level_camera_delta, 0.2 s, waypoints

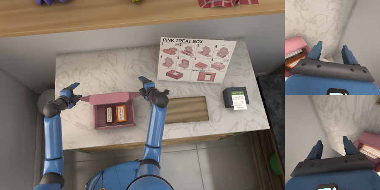R -9 1111 426, -40 67 62, 7 70 -71, 67. L -364 1110 391, 27 67 69, -7 -70 71, 65. Base. Camera 1292, 0 95 31, 100 0 0

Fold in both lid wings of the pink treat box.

R497498478511500502501 L506498478511500500501 B500500500
